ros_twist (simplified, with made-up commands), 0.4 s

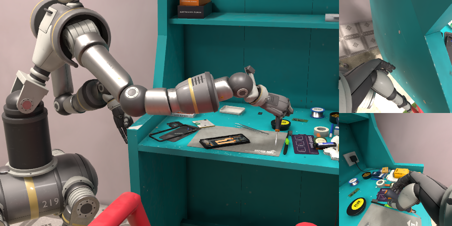R 707 -624 869, 51 49 -70, 68 -73 -1, 16, tips 13 23 104, 20 51 105, 5 52 105, -8 35 47, -18 35 43. L 356 -233 727, -15 -90 -41, -48 -30 83, 81, tips 13 10 103, 18 -89 104, 3 -89 105, -11 -90 102, -24 -88 86. Camera -230 -1833 1407, 39 86 -34, 90 -43 -3

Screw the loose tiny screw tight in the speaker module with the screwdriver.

right_twist: {linear: {x: -0.102, y: 0.004, z: 0.017}, angular: {x: 0.69, y: -0.65, z: 0.23}}
right_gripper: {position: 0.001}
right_thumb: {thumb_x: 0.000, thumb_y: 0.000, thumb_z: 0.000}
right_index: {index_x: 0.000, index_y: 0.000, index_z: 0.000}
right_middle: {middle_x: 0.000, middle_y: 0.000, middle_z: 0.000}
right_ring: {ring_x: 0.000, ring_y: 0.000, ring_z: 0.000}
right_little: {little_x: 0.000, little_y: 0.000, little_z: 0.000}
left_twist: {linear: {x: 0.000, y: 0.000, z: 0.000}, angular: {x: 0.00, y: 0.00, z: 0.00}}
left_gripper: {position: 0.081}
left_thumb: {thumb_x: 0.000, thumb_y: 0.000, thumb_z: 0.000}
left_index: {index_x: 0.000, index_y: 0.000, index_z: 0.000}
left_middle: {middle_x: 0.000, middle_y: 0.000, middle_z: 0.000}
left_ring: {ring_x: 0.000, ring_y: 0.000, ring_z: 0.000}
left_little: {little_x: 0.000, little_y: 0.000, little_z: 0.000}
